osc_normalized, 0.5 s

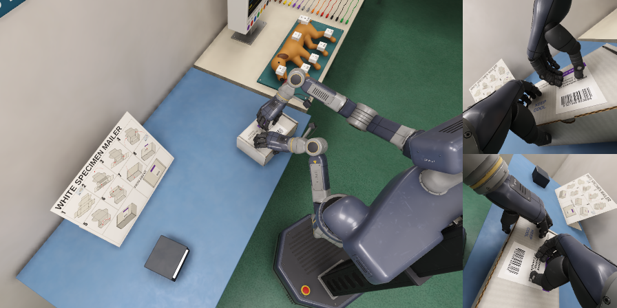R 567 59 896, 0 0 -100, -11 99 0, 28, tips 15 25 124, 21 69 125, 4 68 125, -13 69 121, -28 72 109. L 500 121 875, 33 22 -92, -76 -52 -39, 80, tips 8 1 123, 22 -92 125, 4 -95 124, -13 -87 122, -27 -87 109. Base. Camera 44 566 1923, 42 -25 -88, -51 -86 0

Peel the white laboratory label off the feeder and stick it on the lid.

[0.008, -0.007, 0.039, 0.008, -0.002, 0.007, 0.04, 0.003, -0.074, 0.002, 0.000, 0.064, 0.002, -0.001, 0.077, -0.003, 0.000, 0.055, 0.000, 0.006, 0.057, 0.000, -0.012, 0.000, 0.039, 0.005, -0.007, 0.003, -0.33, -0.002, 0.022, 0.000, 0.002, -0.014, 0.003, 0.002, -0.012, 0.001, 0.001, -0.022, 0.002, -0.003, -0.012, -0.003, 0.000, 0.000, 0.000]
